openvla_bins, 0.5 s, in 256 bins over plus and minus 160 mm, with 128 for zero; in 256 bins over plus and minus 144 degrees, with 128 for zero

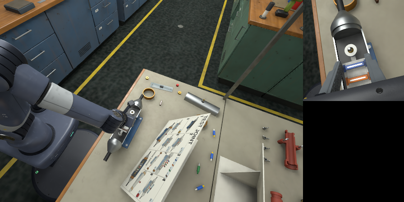R -114 78 771, 17 0 99, 92 36 -16, 43. Base. Camera 785, 8 -56 -83

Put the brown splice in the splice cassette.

147 100 107 129 130 126 100 128 128 128
